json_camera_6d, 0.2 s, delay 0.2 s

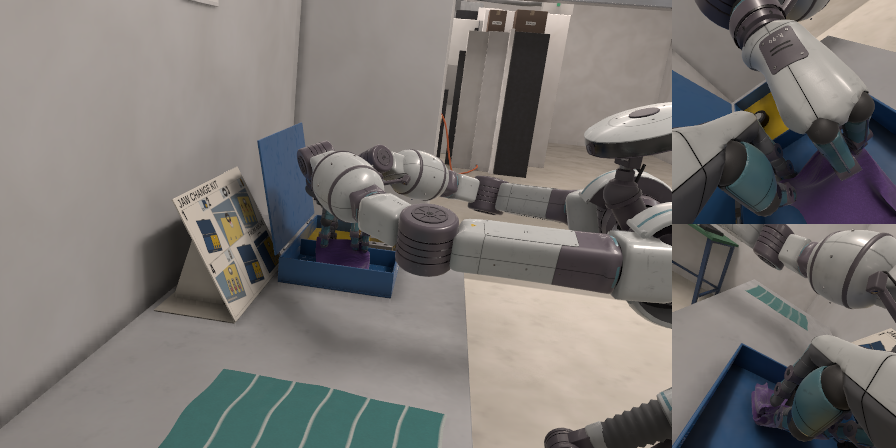R 68 55 1653, -13 98 14, -30 10 -95, 0, tips 19 43 153, 34 61 154, 9 63 155. L -28 42 1672, -10 98 17, -18 15 -97, 0, tips 22 -41 154, 34 -61 154, 10 -61 155. Base. Camera 598, 8 -96 -27
{"right": {"position": [0.068, 0.055, 1.653], "rotation": [0.947, 0.161, -0.278, -0.296, 0.098, -0.950], "gripper": 0.000, "thumb": [0.019, 0.043, 0.153], "index": [0.034, 0.061, 0.154], "middle": [0.009, 0.063, 0.155]}, "left": {"position": [-0.028, 0.042, 1.672], "rotation": [0.979, 0.130, -0.158, -0.177, 0.150, -0.973], "gripper": 0.000, "thumb": [0.022, -0.041, 0.154], "index": [0.034, -0.061, 0.154], "middle": [0.010, -0.061, 0.155]}, "base": [0.000, 0.000, 0.000]}

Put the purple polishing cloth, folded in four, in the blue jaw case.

{"right": {"position": [0.070, 0.087, 1.700], "rotation": [0.947, 0.160, -0.278, -0.304, 0.172, -0.937], "gripper": 0.000, "thumb": [0.022, 0.057, 0.149], "index": [0.032, 0.055, 0.152], "middle": [0.008, 0.055, 0.151]}, "left": {"position": [-0.025, 0.073, 1.719], "rotation": [0.979, 0.133, -0.157, -0.184, 0.222, -0.958], "gripper": 0.000, "thumb": [0.023, -0.060, 0.148], "index": [0.032, -0.054, 0.152], "middle": [0.008, -0.055, 0.151]}, "base": [0.000, 0.000, 0.000]}
